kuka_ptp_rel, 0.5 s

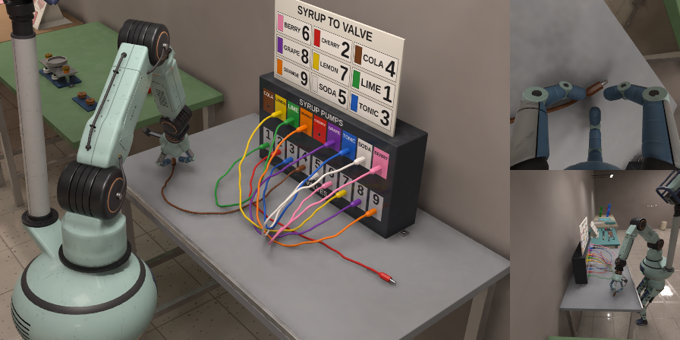R joints -36 40 110 -79 -14 108, 423 404 30, 21 51 -84, 96 7 28, 30, tips 0 -23 133, 20 11 132, -20 12 133. Torso joints 305. Base. Camera -477 -1204 1101, 52 68 -52, 79 -61 0

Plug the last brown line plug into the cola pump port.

PTP_REL {A1 -3.07, A2 2.29, A3 -0.24, A4 32.97, A5 3.19, A6 -22.65}
GRIP(29.3)
